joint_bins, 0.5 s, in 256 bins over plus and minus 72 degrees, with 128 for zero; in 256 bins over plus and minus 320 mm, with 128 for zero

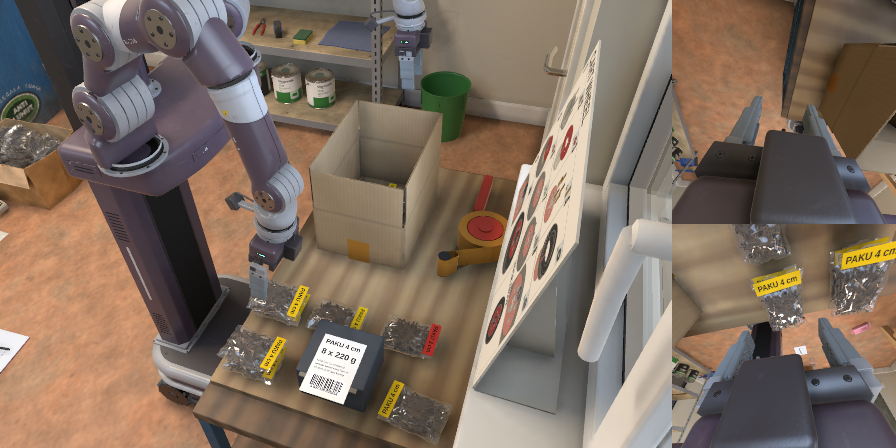R joints 10 25 35 103 -1 28 -7, 347 -240 132, -20 3 -98, -4 -100 -2, 92. L joints 22 18 33 89 3 38 -24, 444 339 232, 7 0 -100, 0 -100 0, 60. Torso joints 746. Base. Camera 743 -815 896, -30 66 -69, 93 36 -6

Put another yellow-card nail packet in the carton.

128 147 136 117 128 112 129 251 128 128 128 128 128 128 128 161 128 128 128 128
